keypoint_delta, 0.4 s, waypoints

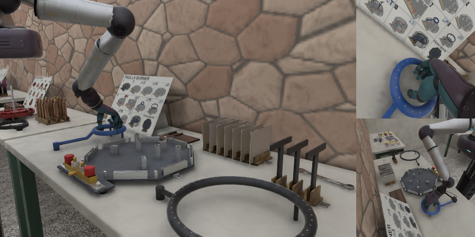R -319 326 1239, 0 100 0, 73 1 68, 40, tips 15 19 125, 21 79 125, 4 68 125, -12 76 122, -19 34 62. Base. Camera 1189, 0 22 98, 100 2 0

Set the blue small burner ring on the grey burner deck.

R499508499498501498505500504t500500500i500500501m500500500r499503499l500500500 B500500500
